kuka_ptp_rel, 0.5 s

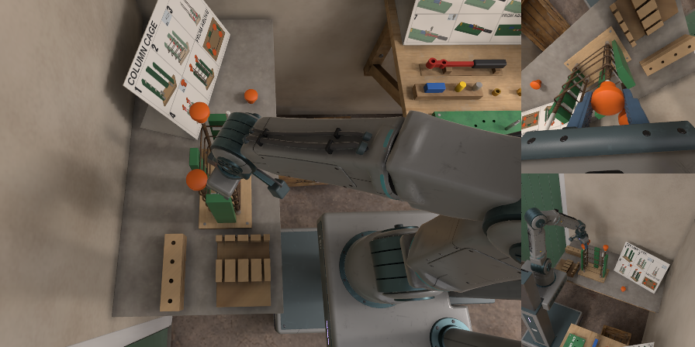R joints -3 0 -33 131 -1 39 2, 377 -183 356, 15 -10 -98, 51 86 -1, 42. Torso joints 606. Base. Camera 330 33 1028, -2 -31 -95, -100 3 2

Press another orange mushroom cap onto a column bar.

PTP_REL {A1 0.54, A2 2.50, A3 -0.20, A4 1.48, A5 2.44, A6 -3.56, A7 -2.43}
GRIP(32.3)
